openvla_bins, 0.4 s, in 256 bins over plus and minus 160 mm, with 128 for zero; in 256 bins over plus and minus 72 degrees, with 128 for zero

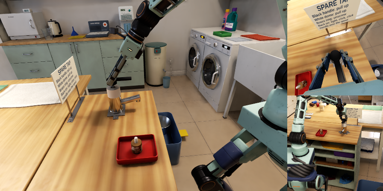R -133 -75 648, -54 74 41, -5 -51 86, 41. Base. Camera 1206, -4 -86 -50

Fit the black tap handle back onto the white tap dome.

129 140 135 128 129 128 58 128 128 128
